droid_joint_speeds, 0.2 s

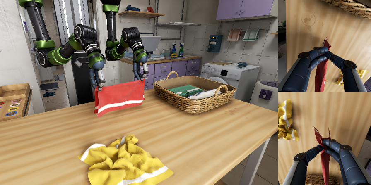R joints -29 5 111 -13 -76 -163, 505 -13 1050, 4 1 -100, -98 -18 -4, 0, tips 0 -7 144, 12 2 146, -12 3 146. L joints -2 -8 126 -10 -77 -167, 463 229 1052, 4 1 -100, 98 21 4, 0, tips 0 8 144, 12 -1 145, -12 0 145. Torso joints 778. Base. Camera 1123 -159 1263, -81 46 -36, 50 87 0

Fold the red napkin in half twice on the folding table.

[-0.08, 0.27, -0.26, 0.12, 0.04, -0.18, 1.00, 0.000, 0.000, 0.000, 0.000, 0.000, 0.000, 0.000, 0.000, 0.000, 0.18, -0.01, 0.10, -0.08, -0.03, 0.06, 1.00, 0.000, 0.000, 0.000, 0.000, 0.000, 0.000, 0.000, 0.000, 0.000, 0.000, 0.000, 0.000, 0.00]
